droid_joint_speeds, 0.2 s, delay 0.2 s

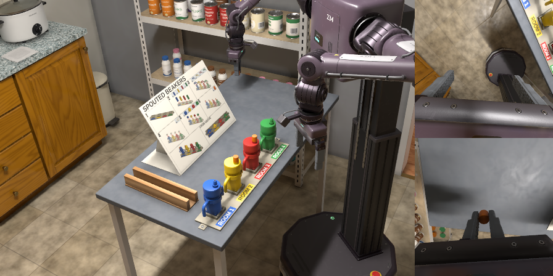R joints 64 104 -104 94 -50 3 -62, 235 -595 108, 0 -1 -100, 61 79 0, 18. L joints 144 75 -142 132 -82 9 142, 342 310 299, 0 0 -100, 0 -100 0, 110. Torso joints 893. Base. Camera 898 1327 1183, -20 -79 -58, -95 30 -8

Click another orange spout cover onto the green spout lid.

[-0.05, -0.16, 0.32, 0.57, -0.29, -0.33, -0.55, 0.92, 0.00, -0.01, 0.00, 0.00, 0.00, 0.00, 0.00, 0.00, 0.000, 0.000, 0.000, 0.00]
